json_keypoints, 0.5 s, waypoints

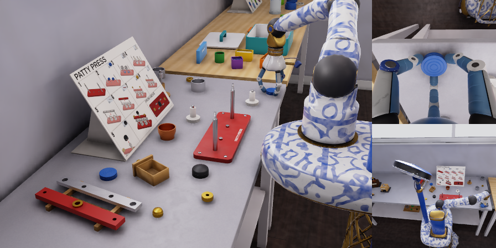R 280 -516 15, 1 1 -100, 50 86 1, 46, tips 0 -31 147, 27 15 147, -27 15 147. Base. Camera 83 1106 669, 30 -84 -45, -95 -32 -3
{"arm": {"points": [278.7, -517.3, 134.9, 263.1, -545.1, 14.6, 296.3, -487.9, 15.3], "thumb": [0.0, -31.1, 146.7], "index": [27.0, 15.4, 146.6], "middle": [-27.0, 15.4, 146.7]}, "base": [0.0, 0.0, 0.000]}

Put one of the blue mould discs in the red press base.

{"arm": {"points": [278.0, -513.6, 151.4, 266.4, -534.5, 31.1, 291.6, -491.1, 31.6], "thumb": [0.0, -23.1, 144.0], "index": [16.5, 9.3, 143.1], "middle": [-16.3, 9.3, 143.1]}}
